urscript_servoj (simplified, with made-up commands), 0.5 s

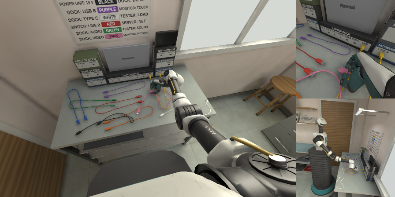R joints 42 8 45 47 -62 -22, 622 -178 814, -12 48 -87, 97 25 0, 7, tips 18 31 107, 18 61 109, 6 45 62, -10 42 57, -22 41 51. Torso joints 396. Base. Head -13 52. Camera 72 -20 1490, 58 -13 -80, -22 -98 0
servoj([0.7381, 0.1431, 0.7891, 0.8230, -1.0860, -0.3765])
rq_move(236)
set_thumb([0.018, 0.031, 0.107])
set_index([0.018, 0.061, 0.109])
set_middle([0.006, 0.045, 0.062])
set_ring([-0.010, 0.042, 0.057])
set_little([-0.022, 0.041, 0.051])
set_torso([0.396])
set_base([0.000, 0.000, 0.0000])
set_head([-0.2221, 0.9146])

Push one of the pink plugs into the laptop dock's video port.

servoj([0.4872, 0.1832, 1.3488, 0.6443, -1.1697, 0.1186])
rq_move(255)
set_thumb([0.020, 0.053, 0.094])
set_index([0.023, 0.038, 0.093])
set_ring([-0.011, 0.043, 0.056])
set_little([-0.021, 0.041, 0.051])
set_head([-0.2231, 0.9144])
